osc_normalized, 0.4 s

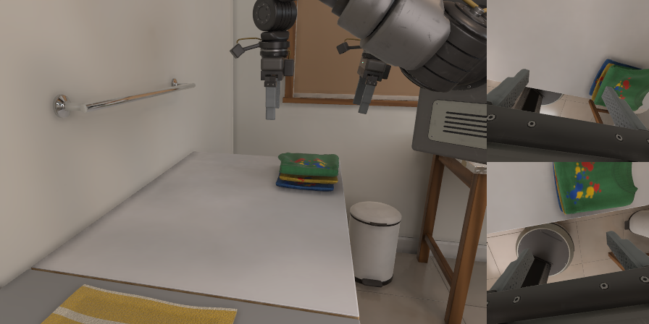R 372 -30 261, 18 6 -98, 64 -77 7, 110. L 440 235 265, 5 -6 -100, 64 -77 8, 110. Camera -158 840 384, 73 -62 -29, -65 -76 1

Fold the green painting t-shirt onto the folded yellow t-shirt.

done
